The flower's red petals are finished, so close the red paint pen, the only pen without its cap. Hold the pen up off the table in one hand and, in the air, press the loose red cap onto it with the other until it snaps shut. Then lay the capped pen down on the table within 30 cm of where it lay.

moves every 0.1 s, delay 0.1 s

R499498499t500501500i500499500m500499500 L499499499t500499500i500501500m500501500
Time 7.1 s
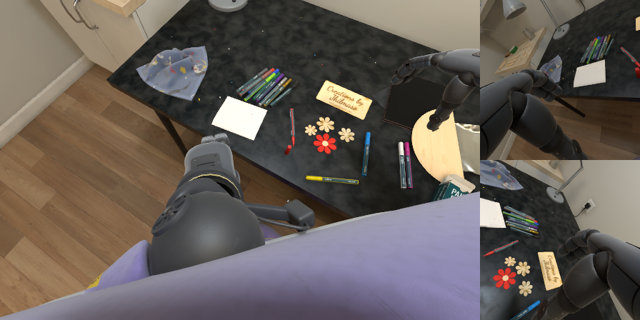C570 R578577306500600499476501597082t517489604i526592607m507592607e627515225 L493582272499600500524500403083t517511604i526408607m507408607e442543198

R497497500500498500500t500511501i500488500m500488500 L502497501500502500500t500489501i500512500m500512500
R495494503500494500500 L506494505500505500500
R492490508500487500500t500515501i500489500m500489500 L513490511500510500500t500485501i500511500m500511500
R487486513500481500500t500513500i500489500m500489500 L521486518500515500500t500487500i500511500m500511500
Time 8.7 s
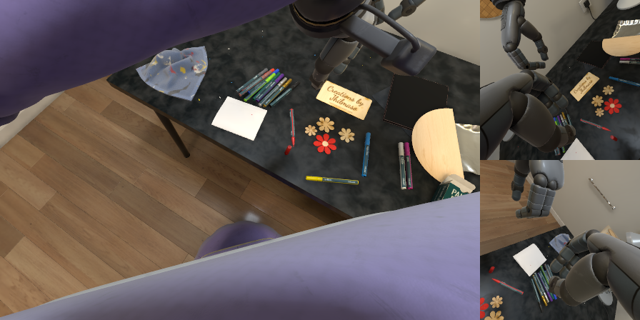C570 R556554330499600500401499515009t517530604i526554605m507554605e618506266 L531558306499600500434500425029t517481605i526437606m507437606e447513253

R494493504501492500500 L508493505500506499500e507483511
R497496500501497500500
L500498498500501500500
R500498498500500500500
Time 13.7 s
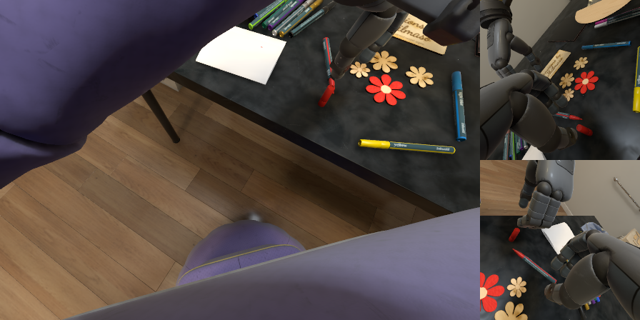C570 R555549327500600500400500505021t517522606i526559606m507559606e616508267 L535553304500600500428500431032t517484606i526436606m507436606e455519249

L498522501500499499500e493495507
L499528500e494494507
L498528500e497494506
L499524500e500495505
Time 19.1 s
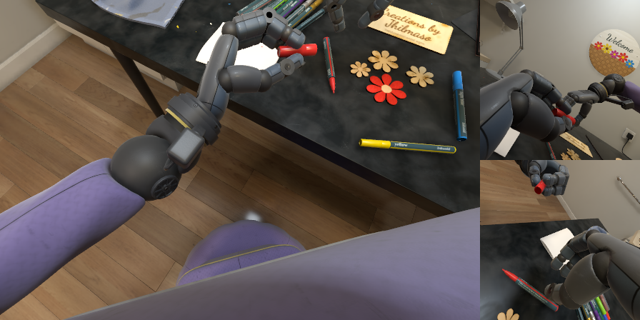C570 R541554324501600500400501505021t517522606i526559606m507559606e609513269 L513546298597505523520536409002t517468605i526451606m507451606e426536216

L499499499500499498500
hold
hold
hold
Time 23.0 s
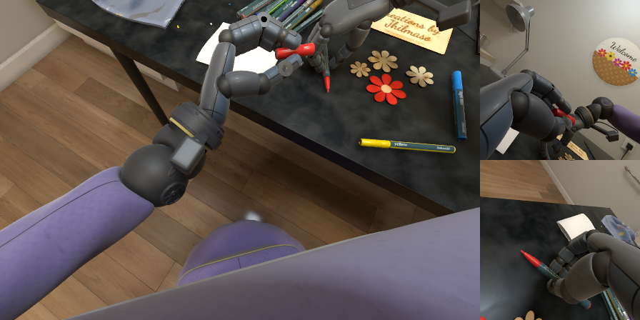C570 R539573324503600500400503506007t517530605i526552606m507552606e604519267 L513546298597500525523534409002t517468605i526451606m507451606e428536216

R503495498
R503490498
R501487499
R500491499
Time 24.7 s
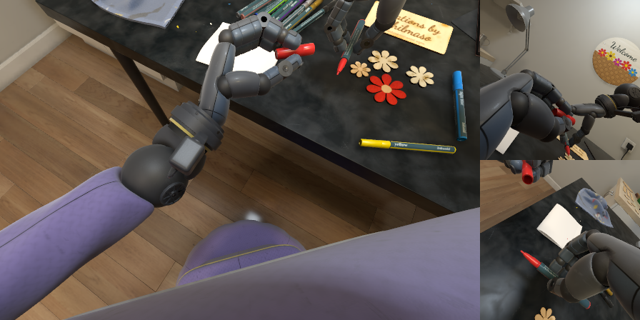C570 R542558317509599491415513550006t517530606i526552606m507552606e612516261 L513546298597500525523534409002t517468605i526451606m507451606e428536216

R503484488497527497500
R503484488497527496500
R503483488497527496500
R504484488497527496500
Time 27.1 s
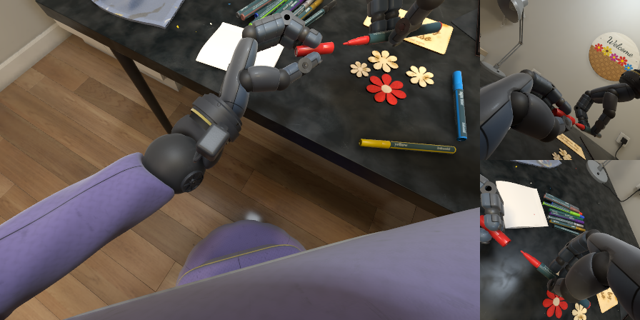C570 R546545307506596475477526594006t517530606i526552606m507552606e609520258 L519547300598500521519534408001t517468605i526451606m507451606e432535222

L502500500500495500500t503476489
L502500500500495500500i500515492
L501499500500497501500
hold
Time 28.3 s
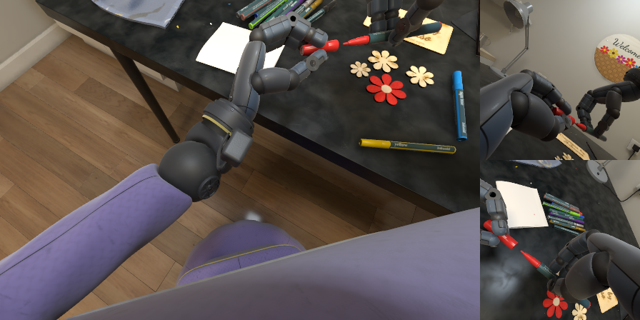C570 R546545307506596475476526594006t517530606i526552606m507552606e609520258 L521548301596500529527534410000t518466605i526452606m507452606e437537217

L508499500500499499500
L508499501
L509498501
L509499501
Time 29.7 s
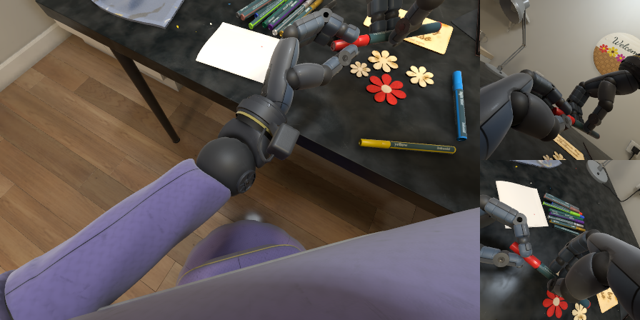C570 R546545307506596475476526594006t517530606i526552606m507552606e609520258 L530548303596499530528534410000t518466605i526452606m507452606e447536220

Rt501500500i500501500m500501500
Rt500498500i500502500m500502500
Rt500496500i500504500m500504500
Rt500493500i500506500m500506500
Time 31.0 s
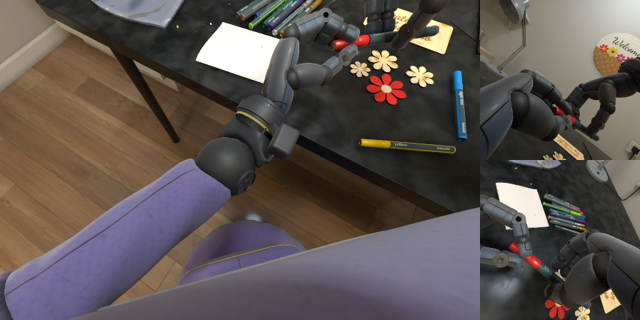C570 R546546308503596473477526594021t517522606i526558606m507558606e609520257 L530548303596499530528534410000t518466605i526452606m507452606e447537220

R499499499
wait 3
Rt500506500i500496500m500496500
R500498499
Rt500506500i500496500m500496500
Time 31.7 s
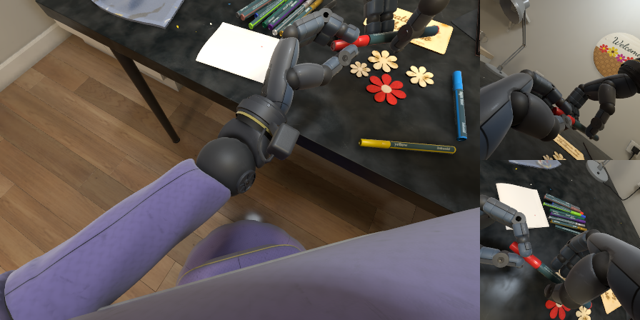C570 R546546308502596474476526594019t517523606i526557606m507557606e610521257 L530548303596499530528534410000t518466605i526452606m507452606e447537220

Rt500505500i500496500m500496500
Rt500505500i500496500m500496500
Rt500500499i500495500m500501500
Rt500503499i500499500m500499500
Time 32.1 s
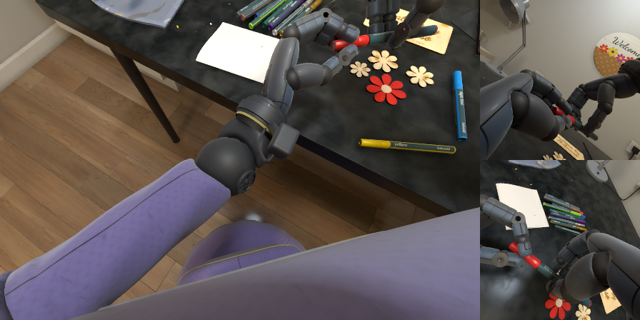C570 R546546308502596474476526594009t517528606i526553607m507553607e610520257 L530548303596499530528534410000t518466605i526452606m507452606e447537220

Rt501515495i500492496m500496498
Rt503527489i500484492m500491496
Rt504534483i500478488m500488495
Rt504532483m500488495
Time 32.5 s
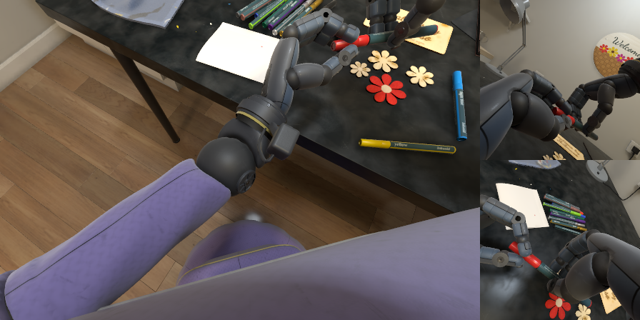C570 R546546308502596474476526594006t517530605i526552606m507552606e610520257 L530548303596499530528534410000t518466605i526452606m507452606e447537220

hold
Ri500479488
hold
L500499499
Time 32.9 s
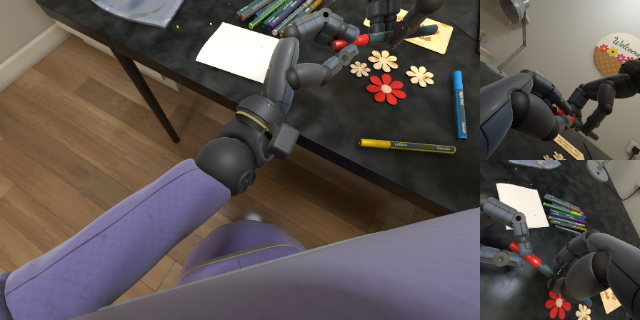C570 R546546307502596474476526594005t517531605i526552606m507552606e610520257 L530548303596499530528534410000t518466605i526452606m507452606e447536220

L502499499e500497506
L504499500e501497508
L506499500e504497507
L509498500e506497507
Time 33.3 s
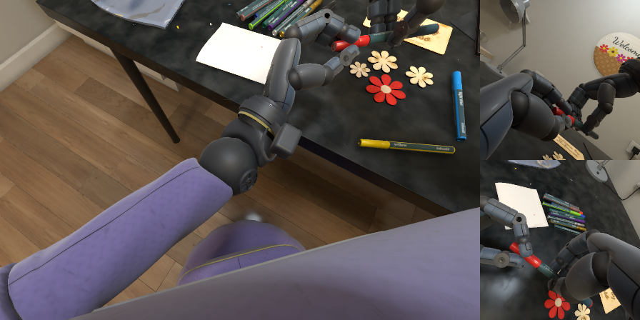C570 R546546308503596474476526594005t516531605i526552606m507552606e610520257 L531549303595499530528534410000t518466605i526452606m507452606e447536222

R497498498500500500500 L510498501e508496508
L511498501e509496509
L511498501e508497509
L511497500e507497508
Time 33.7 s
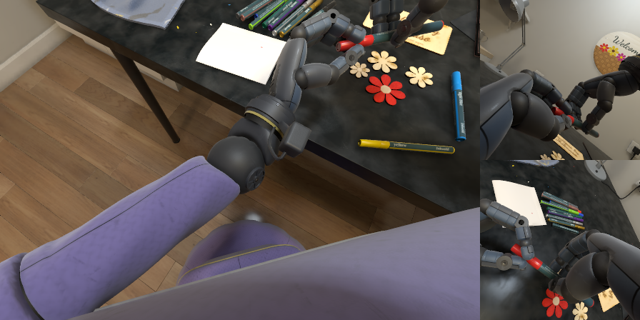C570 R547546308504596474478526594005t515531605i526552606m507552606e610520257 L533549304595499530529534410000t518466605i526452605m507452605e448535224

Le506497507
Rt508531484i500478487m500487494 L507496499
L503497498
L499497497e495499504
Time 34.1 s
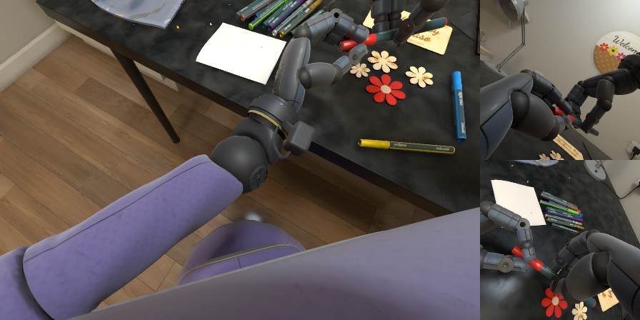C570 R547546308504597474478526594005t513531605i526552606m507552606e610520257 L534549304595499530529534410000t518466605i526452605m507452605e449535225

L496497496
Rt509531483 L494497496
L493497497
L493497497
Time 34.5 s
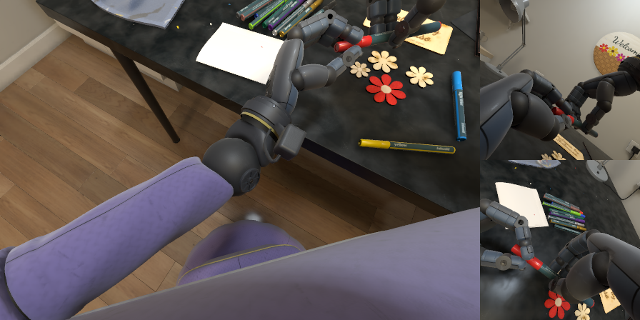C570 R546546308503596474476526594005t515531605i526552606m507552606e610520257 L532549303595499530528534410000t518466605i526452606m507452606e445535225

L494498498
hold
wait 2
Rt507527487i500481489m500490495 Lt501488495i500508496m500504498
Rt507524489i500483491m500491496 Lt500501500i500501500m500501500
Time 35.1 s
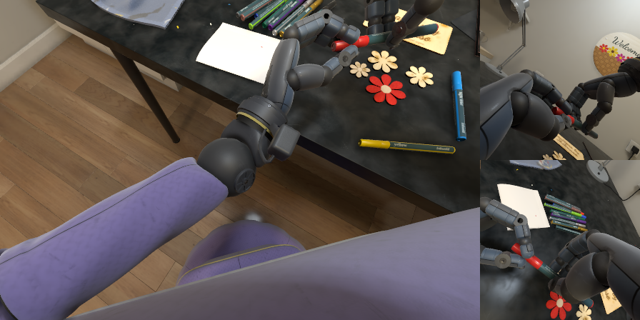C570 R545546307502596473476526593005t516531605i526552606m507552606e610521257 L531548303596499530528534410000t518466605i526451606m507451606e444535224

Rt507522491i500484492 Lt500502500i500498500m500498500
Rt507521492i500486493m500492497 Lt500504500i500496500m500496500
Rt506520492 Lt500511500i500490500m500490500
Rt506520492i500487494m500493497 Lt500519500i500480499m500482499
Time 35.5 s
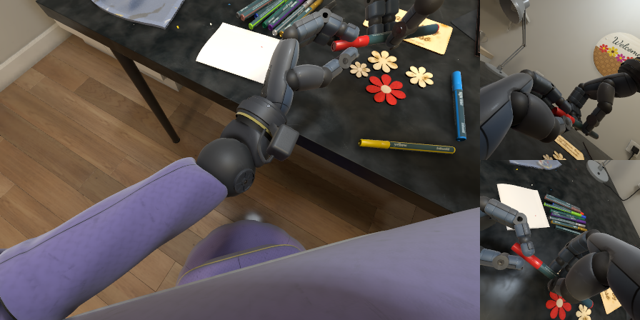C570 R545546307503596474476526593006t516530605i526551606m507551606e610521257 L530548303596499530528534410005t517468605i526448607m507448607e444535224

R500499499t506519493i500488494 Li500481499m500480499
Lt499511500i500491499m500489499
Rt506518493m500494497 Li500499500m500499500
hold
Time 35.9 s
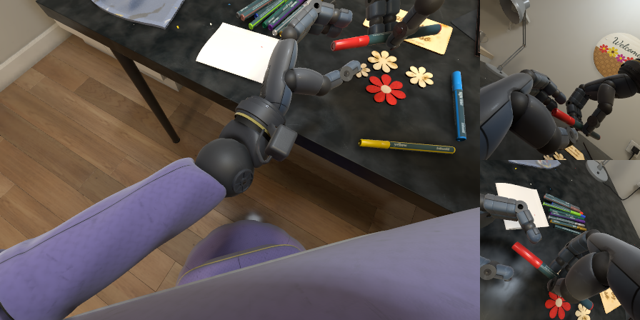C570 R546546308503596474477526594006t517529606i526551606m507551606e610521257 L530548303595499530528534410041t517486605i526429606m507429606e443535224

Ri500489495
hold
L498499498
L494499497
R499499499 L486498495
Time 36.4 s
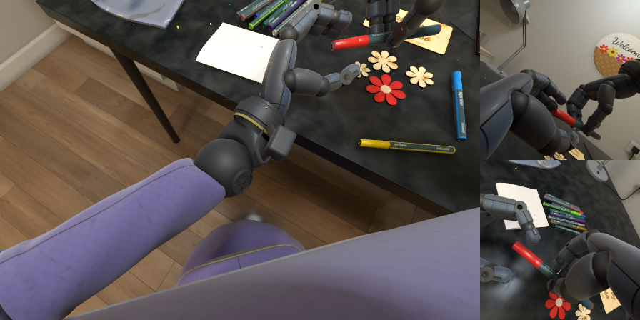C570 R546546308503596474477526594006t517530606i526552606m507552606e610521257 L529548302595499530528534410041t517488605i526431606m507431606e443535224

R499500501501499500500 L476496492
R497506506503496501500 L468492490
R494514513506492502500 L463486488
R491523522510487502500 L465483489
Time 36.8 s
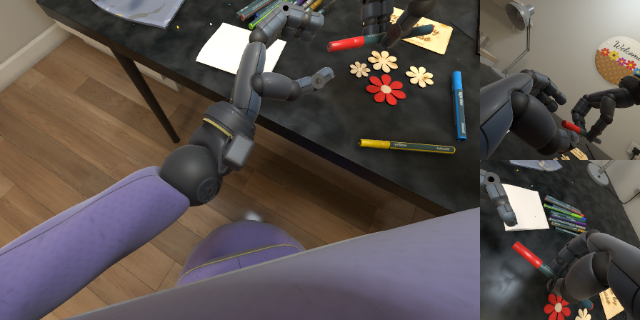C570 R545548310503597476472523593006t517530606i526552606m507552606e610521257 L519546299595499530528534410041t517488605i526431606m507431606e434536220

R489530529513483503500 L473486492
R489533530513483504500 L483490495
R490533526511485503500
R493529518508489502500
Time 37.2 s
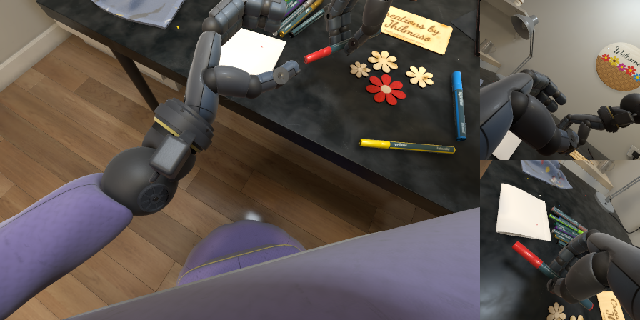C570 R541562322502600493451507587006t517530606i526552606m507552606e609522256 L509541297595499530528534410041t517488605i526431606m507431606e423535214

R496524509505494502500 L500499499
R498518502
R499513500501500500500
R500508500
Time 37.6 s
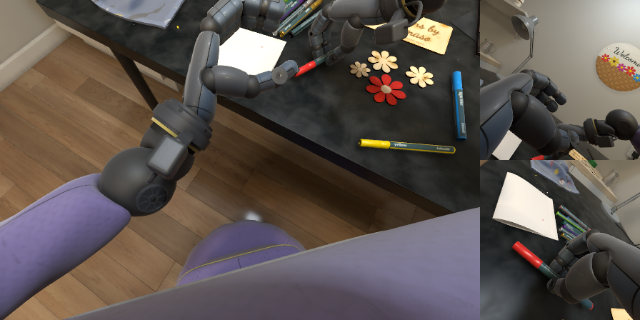C570 R539572326500600499444501583006t517530606i526552606m507552606e606523256 L509541297595499530528534410041t517488605i526431606m507431606e423535214

R500505499
hold
hold
Rt505517494m500494498
hold
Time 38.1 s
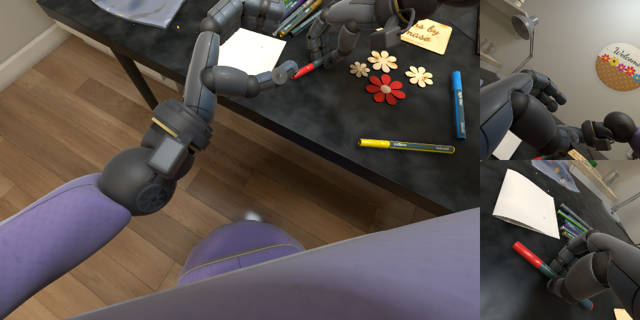C570 R539573327500600500444500583006t517529606i526552606m507552606e605524256 L509542297595499530528534410041t517488605i526431606m507431606e423535215

Rt502509498i500494498m500497499
Rt501500500i500500499m500500499
Rt500498500i500502500m500502500
R501504498t500496500i500504500m500504500
Rt500488500i500510500m500510500
Rt500485500i500513500m500511500
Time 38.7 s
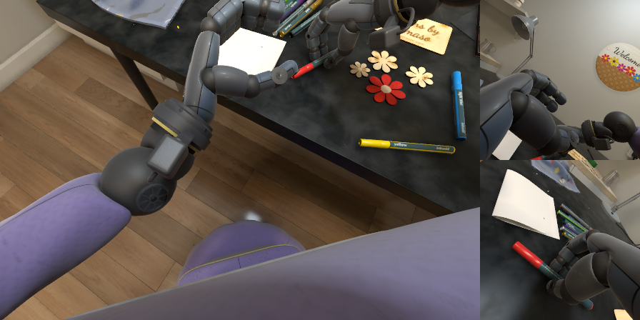C570 R539573327500600500444500583011t517528606i526554606m507554606e605524256 L509542297595499530528534410041t517488605i526431606m507431606e423535215

Rt500483500i500508500m500507500
Rt500484500
Rt500487500
hold
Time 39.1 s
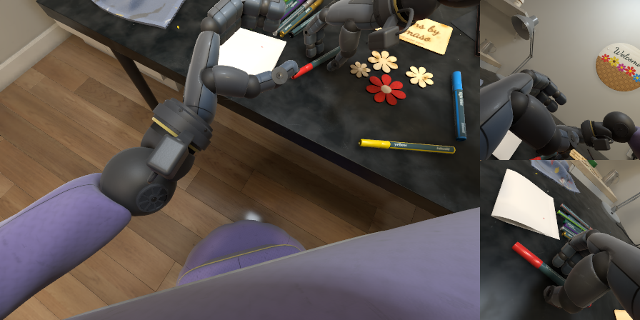C570 R539573327500600500444500583032t517517605i526564606m507564606e605524256 L509541297595499530528534410041t517488605i526431606m507431606e423535214

hold
Rt500506500i500497500m500499500
Rt501515499i500493498m500496499
Rt501522497i500488497m500494499
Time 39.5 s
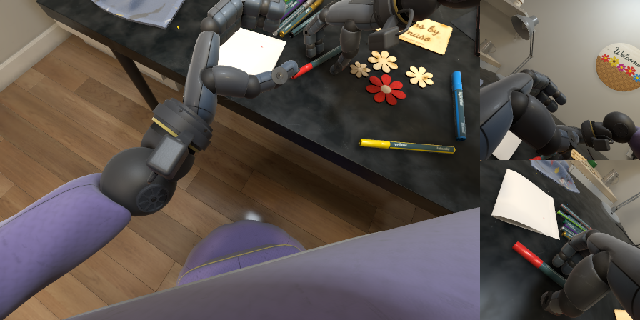C570 R539573327500600500444500583038t517511605i526564606m507564606e605524256 L509541297595499530528534410041t517488605i526431606m507431606e423535214

R501501498
R500497499t500498501i500504501m500504501
R500488499t499489503i500507502m500507502
R500475499i500507502
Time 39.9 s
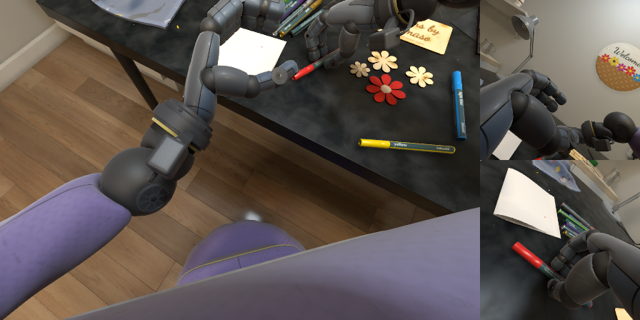C570 R539573326500600499444501583014t518528603i526557605m507557605e605524256 L509542297595499530528534410041t517488605i526431606m507431606e423535214

R500464499t500495501
R500458499
R500461499
R499470499
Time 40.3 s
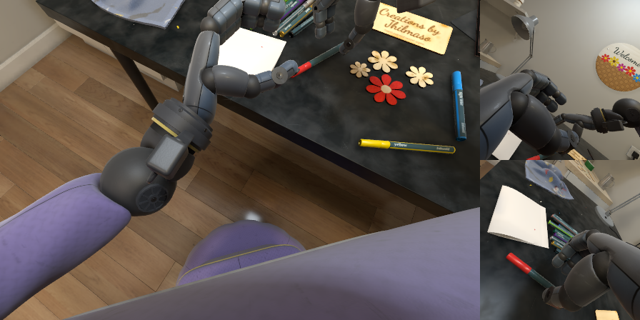C570 R539560326500600500444500583032t517516606i526564607m507564607e608521258 L509541297595499530528534410041t517488605i526431606m507431606e423535214

R499481499
hold
R500497499
hold
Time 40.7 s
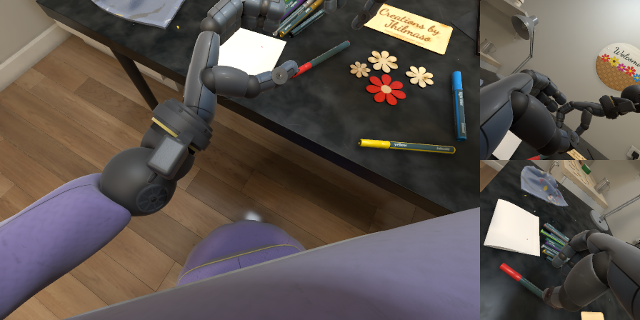C570 R539552326500600500444500583032t517516606i526564607m507564607e609519260 L509541297595499530528534410041t517488605i526431606m507431606e423535214

hold
hold
hold
hold
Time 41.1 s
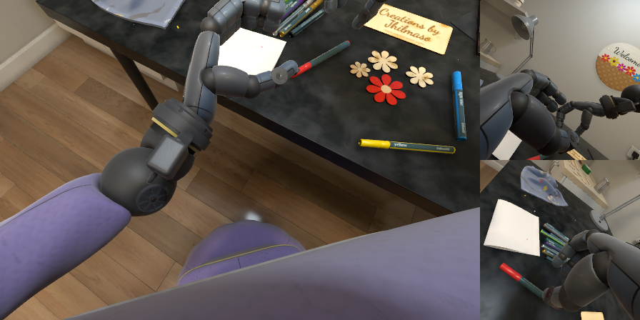C570 R539552326500600500444500583032t517516606i526564607m507564607e609519260 L509541297595499530528534410041t517488605i526431606m507431606e423535214

hold
hold
hold
hold
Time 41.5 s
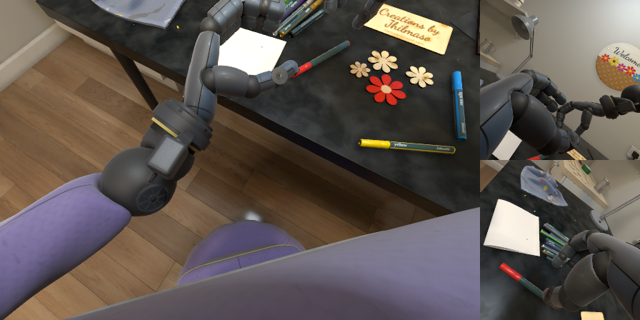C570 R539552326500600500444500583032t517516606i526564607m507564607e609519260 L509541297595499530528534410041t517488605i526431606m507431606e423535214

done
